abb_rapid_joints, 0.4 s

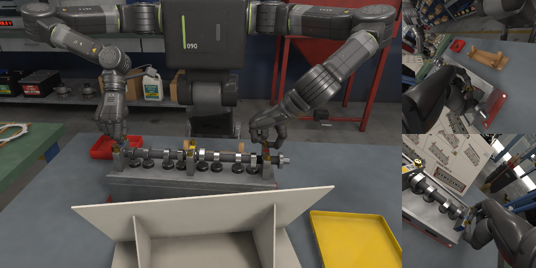R joints 99 57 -114 128 45 -63 81, 421 -193 162, -1 0 -100, 100 8 0, 3, tips 19 33 106, 20 57 108, 6 45 62, -10 43 56, -22 41 51. L joints 94 50 -107 91 131 -69 -87, 418 200 162, 0 -1 -100, 43 90 0, 2, tips 17 -33 107, 22 -56 109, 6 -45 63, -10 -43 56, -22 -41 51. Torso joints 342. Base. Camera 1079 128 582, -86 -13 -50, -13 99 -2
T_ROB_R: MoveAbsJ [99.2,56.6,-113.9,128.3,45.2,-63.2,81.3], vmax, fine, tool0;
T_ROB_R: g_MoveTo 2.5;
T_ROB_R: Set_thumb [19.1,33.4,106.3];
T_ROB_R: Set_index [19.6,56.8,107.9];
T_ROB_R: Set_middle [6.3,45.1,62.4];
T_ROB_R: Set_ring [-9.9,42.7,55.6];
T_ROB_R: Set_little [-21.8,41.5,50.9];
T_ROB_L: MoveAbsJ [94.4,50.2,-107.3,90.9,130.8,-69.4,-87.4], vmax, fine, tool0;
T_ROB_L: g_MoveTo 2.3;
T_ROB_L: Set_thumb [16.6,-33.2,106.8];
T_ROB_L: Set_index [22.4,-55.8,108.5];
T_ROB_L: Set_middle [6.2,-45.2,62.6];
T_ROB_L: Set_ring [-9.9,-43.4,55.5];
T_ROB_L: Set_little [-21.8,-41.5,50.6];
Set_torso [342.5];
Set_base [0.0,0.0,0.0];

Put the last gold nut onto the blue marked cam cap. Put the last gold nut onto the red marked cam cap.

T_ROB_R: MoveAbsJ [93.9,38.5,-106.8,121.2,57.4,-101.6,133.1], vmax, fine, tool0;
T_ROB_R: g_MoveTo 0.0;
T_ROB_R: Set_thumb [19.4,39.3,102.7];
T_ROB_R: Set_index [20.6,47.5,102.8];
T_ROB_R: Set_middle [6.3,44.4,63.0];
T_ROB_R: Set_ring [-10.0,42.9,55.3];
T_ROB_R: Set_little [-21.3,41.0,51.3];
T_ROB_L: MoveAbsJ [94.6,34.6,-108.3,80.1,125.6,-96.8,-127.3], vmax, fine, tool0;
T_ROB_L: g_MoveTo 0.3;
T_ROB_L: Set_thumb [18.6,-39.2,103.8];
T_ROB_L: Set_index [20.5,-46.5,103.2];
T_ROB_L: Set_middle [6.2,-45.2,62.5];
T_ROB_L: Set_ring [-10.2,-42.8,55.6];
T_ROB_L: Set_little [-21.4,-41.5,50.5];
Set_torso [341.5];
Set_base [0.1,0.0,0.0];
